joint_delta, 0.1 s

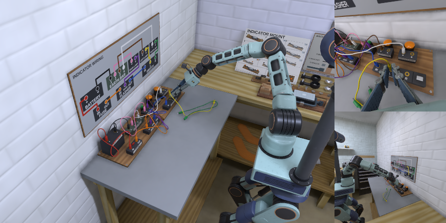R joints 74 59 55 91 -5 28 -67, 632 -252 76, 62 32 -71, 45 -89 -1, 11. Torso joints 340. Base. Camera 147 967 1009, 31 -71 -63, -92 -40 0

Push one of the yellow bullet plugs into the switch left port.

R499506498501498495498489 B500500500
